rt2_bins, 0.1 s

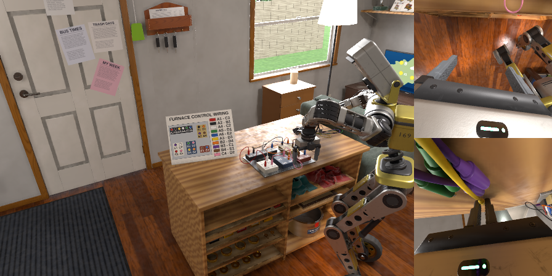R 518 -414 16, 70 32 -64, -41 91 0, 11. L 330 190 170, 0 0 -100, -72 -70 0, 110. Base. Camera 78 1572 990, 46 -77 -45, -87 -49 -5

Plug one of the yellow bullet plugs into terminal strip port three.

0 128 128 128 128 128 128 196 128 128 128 128 128 128 0 128 128 128
